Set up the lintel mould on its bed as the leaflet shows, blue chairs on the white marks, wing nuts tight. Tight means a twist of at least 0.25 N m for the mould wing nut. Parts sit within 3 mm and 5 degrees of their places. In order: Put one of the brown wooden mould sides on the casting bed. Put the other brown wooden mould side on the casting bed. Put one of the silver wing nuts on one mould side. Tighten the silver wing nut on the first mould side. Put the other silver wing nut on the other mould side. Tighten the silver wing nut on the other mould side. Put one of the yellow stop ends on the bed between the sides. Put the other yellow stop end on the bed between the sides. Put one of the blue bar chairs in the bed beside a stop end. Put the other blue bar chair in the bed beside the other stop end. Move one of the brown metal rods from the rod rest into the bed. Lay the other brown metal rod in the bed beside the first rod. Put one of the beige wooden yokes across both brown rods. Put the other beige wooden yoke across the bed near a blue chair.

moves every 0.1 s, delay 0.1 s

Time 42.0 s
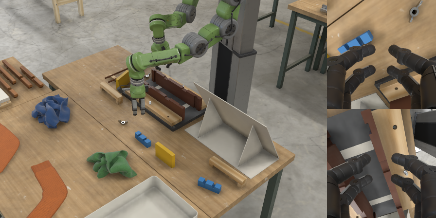C537 R497779724509599506592489537029t519477646i518523647m482523646r482477646e532732783 L469788632500600496489504599018t518517646i518483646m482483646r482517646e537723674

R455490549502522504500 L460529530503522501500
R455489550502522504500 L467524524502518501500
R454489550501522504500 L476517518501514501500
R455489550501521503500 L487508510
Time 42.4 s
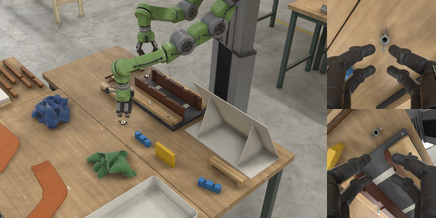C537 R475774747506600503600494501029t519477646i518523647m482523646r482477646e534729787 L452801645501600500521500598018t518517646i518483646m482483646r482517646e521719674

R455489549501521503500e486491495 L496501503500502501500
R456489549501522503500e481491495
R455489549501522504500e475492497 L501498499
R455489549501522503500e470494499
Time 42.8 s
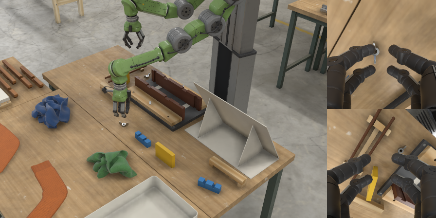C537 R458770765504600502596496474029t519477646i518523647m482523646r482477646e529727785 L451801646501600500523500597018t518517646i518483646m482483646r482517646e519718674

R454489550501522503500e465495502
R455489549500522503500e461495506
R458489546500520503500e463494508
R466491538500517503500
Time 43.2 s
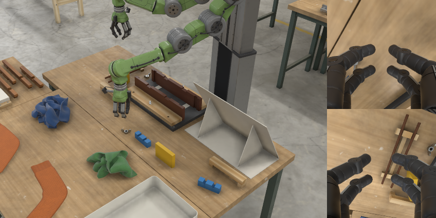C537 R439766786502600500584498445029t519477646i518523647m482523646r482477646e515724786 L451802646500600500523500597018t518517646i518483646m482483646r482517646e520718674

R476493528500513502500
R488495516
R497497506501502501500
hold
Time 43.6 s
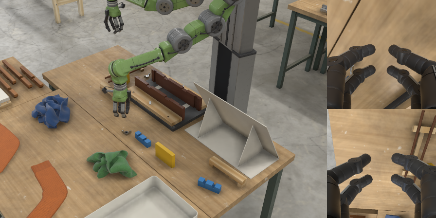C537 R430764796500600500575499433029t519477646i518523647m482523646r482477646e504722790 L451802646500600500523500597018t518517646i518483646m482483646r482517646e520718674

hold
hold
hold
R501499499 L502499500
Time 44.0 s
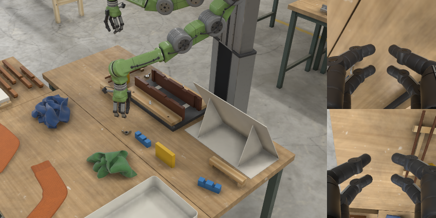C537 R430763796500600500574500433029t519477646i518523647m482523646r482477646e504722790 L451802646500600500522500597018t518517646i518483646m482483646r482517646e520718674

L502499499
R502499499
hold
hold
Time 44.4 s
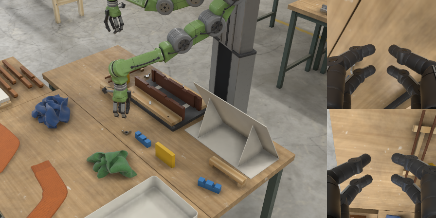C537 R430763795500600500574500433029t519477646i518523647m482523646r482477646e505722789 L451802645500600500522500597018t518517646i518483646m482483646r482517646e520718674

hold
L505499489500498501500
L508499476501496501500
L511499466501495500500
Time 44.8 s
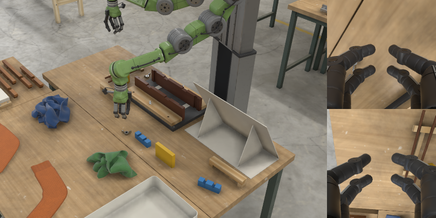C537 R430764795500600500574500433029t519477646i518523647m482523646r482477646e505722789 L452802642500600500521500598018t518517646i518483646m482483646r482517646e520718674

L513499463500494500500
L512500467500494500500
L509499474500496500500
L505498486500498500500
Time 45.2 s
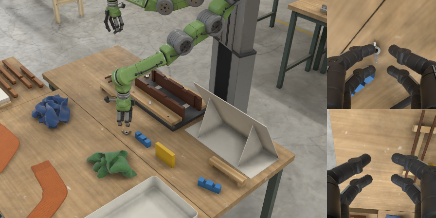C537 R430763795500600500574500433029t519477646i518523647m482523646r482477646e504722789 L456802627500600501512499599018t518517646i518483646m482483646r482517646e520715664

hold
L502499501
hold
L502501501
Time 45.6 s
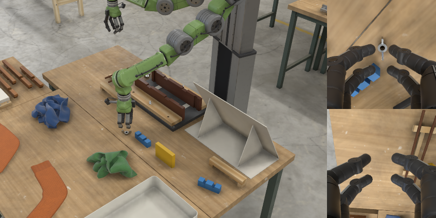C537 R430763795500600500574500433029t519477646i518523647m482523646r482477646e505722790 L457802626500600501511499599018t518517646i518483646m482483646r482517646e520714663

L501510501499497500500
L501520502499495500500
L501522502
L502518501
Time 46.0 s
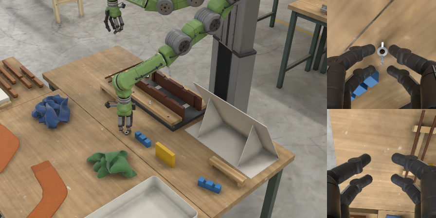C537 R430763795500600500574500433029t519477646i518523647m482523646r482477646e505722789 L457807626500600500507500600018t518517646i518483646m482483646r482517646e518714663

L501508501500499501500
L502502501
hold
hold
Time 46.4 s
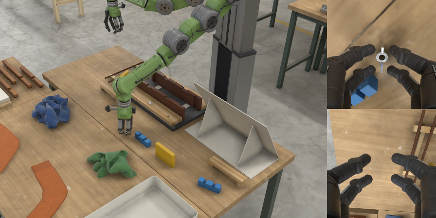C537 R430763795500600500574500433029t519477646i518523647m482523646r482477646e505722789 L456811626500600500506500600018t518517646i518483646m482483646r482517646e516712661

hold
hold
R512508490500501500500 L502500501t500495500i500504500m500504500r500496500
R524518479500502500500 L502502501
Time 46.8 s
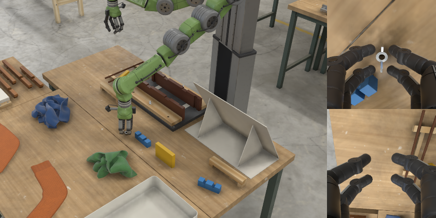C537 R432765794500600500574500433029t519477646i518523647m482523646r482477646e506723789 L456812626500600500506500600017t518517646i518483646m482483646r482517646e516712661

R535526470500503500500 L503502501t500495500i500504500m500504500r500496500
R542530464500503500500 Lt500495500i500505500m500505500r500495500e502502501
R546534461500503500500 L503500501t500495500
R546535461499503500500 Lt500495500i500505500m500505500r500495500
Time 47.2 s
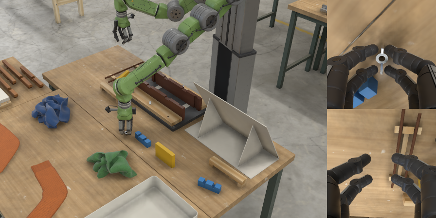C537 R448777779499600501571501430029t519477646i518523647m482523646r482477646e523733786 L457813626500600500506500600005t518510647i518489646m482489646r482511646e515712661

R545535461499504500500 Lt500495500i500505500m500505500r500495500
R544535461499504499500 L502497502t500498500i500502500m500505500r500495500e504507503
R542533464499503499500 L502489504500498500500i500502499m500502499r500498499e516527511
R539530467499503500500 L505479507500495500500t500490495i500515493m500514493r500487493
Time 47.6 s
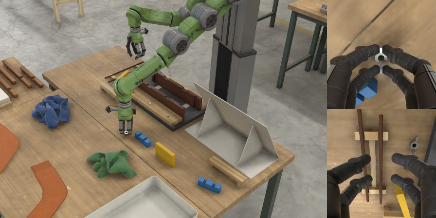C537 R464790764500600501568501426029t519477646i518523647m482523646r482477646e536738787 L457812626500600500506500600001t518508647i518490647m482491647r482509647e515712661

R535526471 L512473520500486500500t500482490i500526485m500525485r500475485
R529521476499502500500 L520472535500474500500t500477486i500533479m500532479r500468479
R518513486 L526477547500465499500r500469481
L527482552500462499500i500531480m500530481r500470481
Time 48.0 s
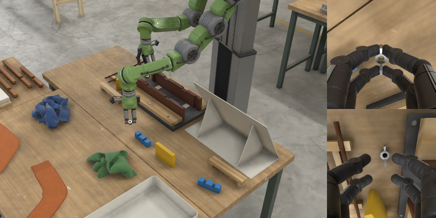C537 R478801753499600501565501424029t519477646i518523647m482523646r482477646e543742793 L462801636499600500479500598000t518506646i518492646m482493646r482507645e529730671

R500500499 L527485553501460499500
L527487553501459499500
L527488552501460499500
L527489551501461499500
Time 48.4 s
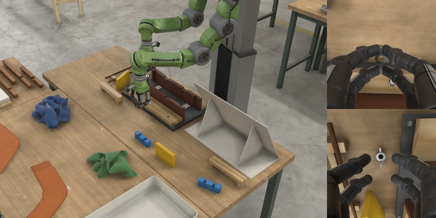C537 R478801752500600500565501424029t519477646i518523647m482523646r482477646e544742793 L475795661499600499424500565000t518506646i518492646m482493646r482507645e548742688

L525490546501465499500
L520492538501471499500
L514494527501479499500
L509496517501486499500
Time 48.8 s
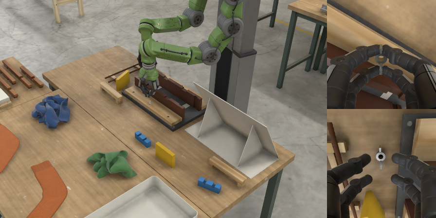C537 R478801752500600500565500424029t519477646i518523647m482523646r482477646e543742793 L484791677499600499404500528000t518506646i518492646m482493646r482507645e558745694

L505498509501493499500
R501500500
hold
hold
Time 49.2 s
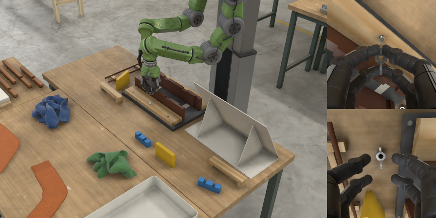C537 R478801752500600500565500424029t519477646i518523647m482523646r482477646e543742793 L485791679500600500402500522000t518506646i518492646m482493646r482507645e559745694

Ri500499500m500499500r500501500 L500507496
Rt500504500i500495500m500495500r500504500 L499514492500501500500
L498515490
Rt500504500r500504500 L499513491500501500500
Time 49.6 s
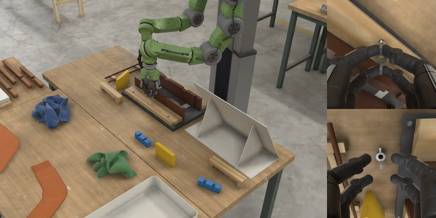C537 R478801752500600500565500424023t519480646i518520647m482520646r482480646e544742793 L484795676501600500403501523000t518506646i518492646m482493646r482507645e558746693

Rt500505499i500491498m500492498r500508498 L500507495
Rt500501500i500499500m500499500r500501500
Rt500505499i500492498m500492498r500507498
Rt500499501i500503501m500503501r500498501
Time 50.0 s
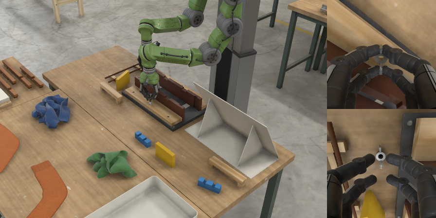C537 R478801752500600500565500424015t519484646i518515646m482515646r482484646e544742793 L484797675501600500403501523000t518506646i518492646m482493646r482507645e558746693

L501500501
L500505501499500501500
L500510501
Ri500501500 L501511501
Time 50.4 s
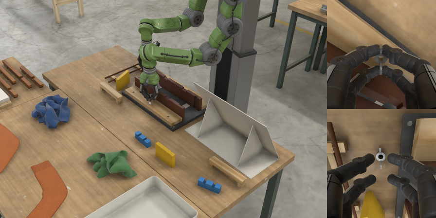C537 R478801752500600500565500424018t519483647i518517647m482517646r482483646e544742793 L484799675500600499403500523000t518506646i518492646m482493646r482507645e558746693

L501509500500503500500
L501505500500515500500
L501501500500528500500
L502499501500541500500
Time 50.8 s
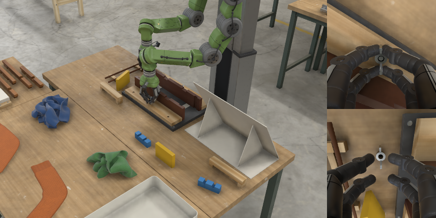C537 R478801752500600500565500424019t519483647i518517647m482518646r482483646e544742793 L484802675500600499410500543000t518505646i518492646m482493646r482507645e559746694

L502499501500545500500
L501499501500531501500
hold
L501499500
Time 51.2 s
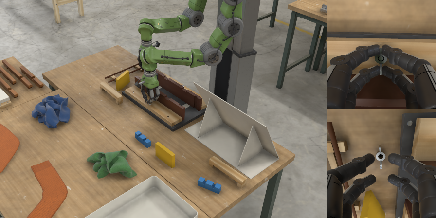C537 R478801752500600500565500424019t519483647i518517647m482518646r482483646e544742793 L484802675499600499437500577000t518505646i518492646m482493646r482507645e559746694

L501499500500500500500
hold
Lt500484491i500525486m500524487r500477487
Lt500494497i500509496m500509496r500492496
L501498501t500501500i500499500m500499500r500501500
Lt500501500i500499500m500499500r500501500
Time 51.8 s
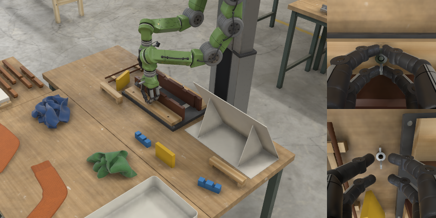C537 R478801752500600500565500424019t519483647i518517647m482518646r482483646e544742793 L484802675499600499437500577000t518506646i518491646m482493646r482508646e559746694

Lt500501500i500499500m500498500r500501500
Lt500502500i500499500r500502500
L501498500t500506500i500495500m500495500r500505500
L501495500t500508500i500492499m500493500r500507500
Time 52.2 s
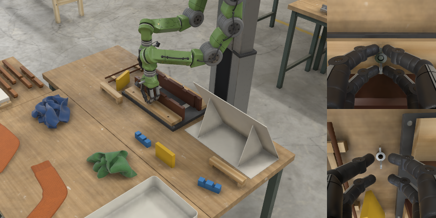C537 R478801752500600500565500424019t519483647i518517647m482518646r482483646e544742793 L484802675499600499437500578005t519510646i518488647m482489646r482510646e559746694

L501493498501500499500i500494500
L502492488505499494500t500504500i500497500
L502492479509498489500
L501493484507498492500
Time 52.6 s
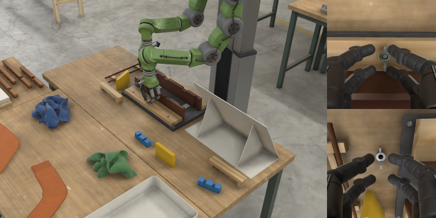C537 R478801752500600500565500424019t519483647i518517647m482518646r482483646e543742793 L485798671507600506436500577019t518518647i518483646m482483646r482516646e553743690

L501497494503499497500
hold
L502499501
hold
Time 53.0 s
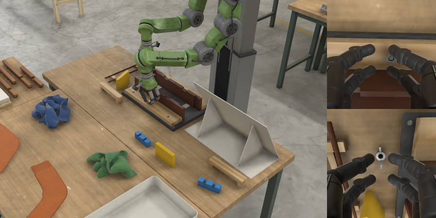C537 R478801752500600500565500424019t519483647i518517647m482518646r482483646e544742793 L485798669510599509435499576018t518517646i518483646m482483646r482516646e551742689

hold
Lt500498501i500501501m500500501r500500501
Lt500482501i500506502m500504502r500496502
Lt500461496i500502508m500503508r500498508
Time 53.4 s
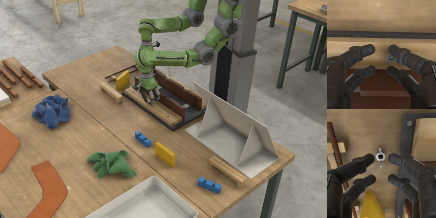C537 R478801752500600500565500424019t519483647i518517647m482518646r482483646e544742793 L485798670510599509435500576013t519513648i518484647m482483647r482516647e551742689

Lt500452488i500502508m500502509r500499509
Lt500459483i500506505m500506505r500494505
Li500510501r500495502
Lt500480486i500514499m500505500
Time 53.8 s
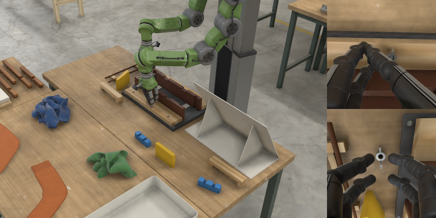C537 R478801752500600500565500424019t519483647i518517647m482518646r482483646e544742793 L485798669510599509435499576000t519479645i518471657m482486656r482514655e551742689

Lt499491493i500510500m500503500r500498499
Lt494497496i500523492m500511491r500489491
Lt487510500i500525475m500506475r500493475
Lt485520502i500522458m500502460r500498460
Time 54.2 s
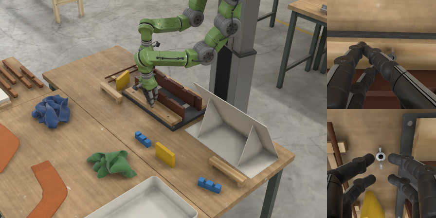C537 R478801752500600500565500424019t519483647i518517647m482518646r482483646e544742793 L485798670510599509435500576000t514481644i518474653m482495648r482507648e551742689

Li500515459m500495460r500504460
Lt496510500i500506471m500495476r500504476
Lt496507500i500496488r500500488
Li500497495m500497497r500502496
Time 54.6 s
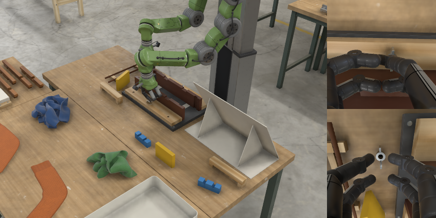C537 R478801752500600500565500424019t519483647i518517647m482518646r482483646e544742793 L485798670510599509435500576000t502497645i518490612m482491611r482510611e551742689

Li500498497m500498497
L499503500t500501500
L495510499
L488511502t500500501
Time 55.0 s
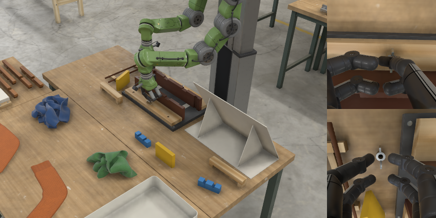C537 R478801752500600500565500424019t519483647i518517647m482518646r482483646e544742793 L484799669510599509435500576000t500501646i518488609m482489609r482511608e551742689

L481505508t500498500i500501499
L484501517t500500501
L494500528t500502502
L509500529
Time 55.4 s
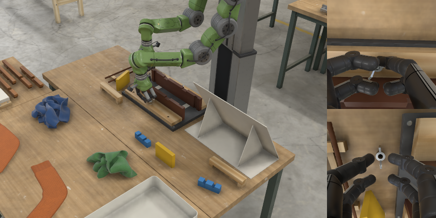C537 R478802752500600500565501424019t519483647i518517647m482518646r482483646e544742793 L478802674510599509435500576000t501497645i518489608m482489608r482511608e546742689

L524499522t499505503
L531499507t499504502
L531500490
L519501476
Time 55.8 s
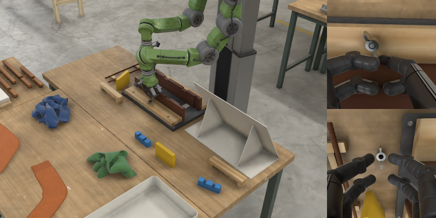C537 R478801752500600500565500424019t519483647i518517647m482518646r482483646e544742793 L488801679509599509435499576000t500503649i518489608m482489608r482511608e557745693

L503502469t499499499
L487501471t500498499
L474499482t500497499
L470500498t501495498
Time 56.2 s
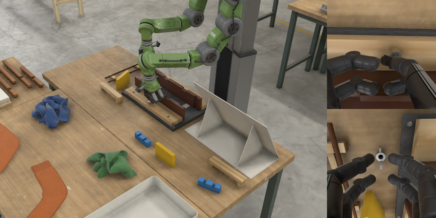C537 R478801752500600500565500424019t519483647i518517647m482518646r482483646e543742793 L485802670510599510435499576000t499504648i518489608m482489608r482511608e551743689

L472500513t501495498
L486501527
L504499531t501501500
L520499525t500503501
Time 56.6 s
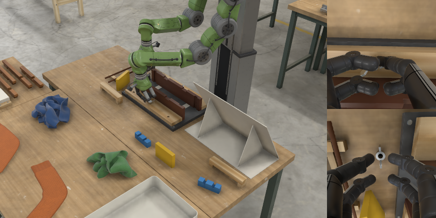C537 R478802752500600500565501424019t519483647i518517647m482518646r482483646e543742793 L478802676510599509435500576000t500496645i518489608m482489608r482511608e546742689

L531499512
L532500496t499503501
L524500479
L508501470
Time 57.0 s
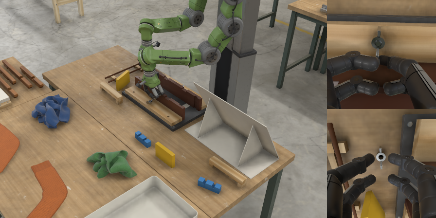C537 R478801752500600500565500424019t519483647i518517647m482518646r482483646e544742793 L490802677509599509435499576000t500503648i518489608m482489608r482512608e558745692

L491501470t499497499
L477500479
L469500493t500495499
L471500508t501495499
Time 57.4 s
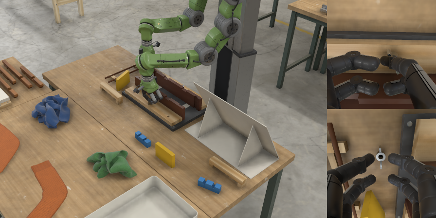C537 R478801752500600500565500424019t519483647i518517647m482518646r482483646e544742793 L483802670510599509435500576000t499499646i518489608m482489608r482511608e549742688

L482501524t501500500
L499500530t501501500
L516499528
L528499517t499504501
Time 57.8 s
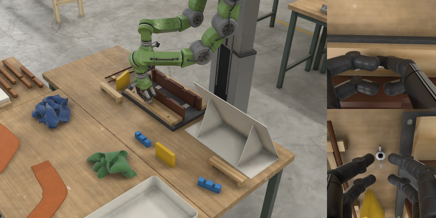C537 R478802752500600500565500424019t519483647i518517647m482518646r482483646e543742793 L479802678510599509435500576000t501496645i518489608m482489608r482512608e547742690

L533499501t499504501
L526500484t498502501
L512501471t499500500
L497502469500500499500
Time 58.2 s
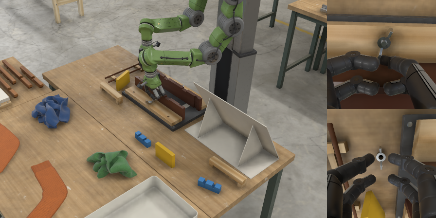C537 R478801752500600500565500424019t519483647i518517647m482518646r482483646e544742793 L490802675510599509435499576000t499503648i518489608m482489608r482512608e557744692

L480500475t500496499
L472500489
L470500505t501493498
L479501521
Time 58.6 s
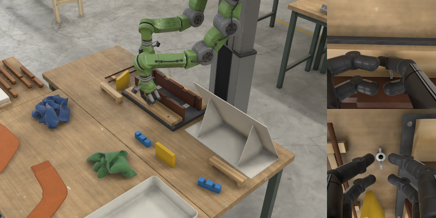C537 R478801752500600500565500424019t519483647i518517647m482518646r482483646e543742793 L480803670511599509435500576000t499497646i518489608m482489608r482512608e547742688

L493500530t501501500
L511499530
L526498521t500503501
L532499505t499505502
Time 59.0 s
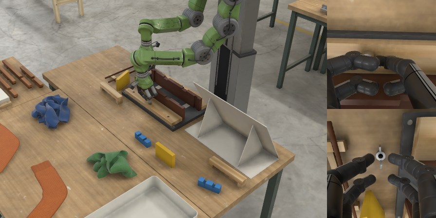C537 R478802752500600500565500424019t519483647i518517647m482518646r482483646e544742793 L481803680510599509435500576000t501497646i518489608m482489608r482512608e549742691

L529500487
L517501475t499502500
L501502468t499499499
L484500472
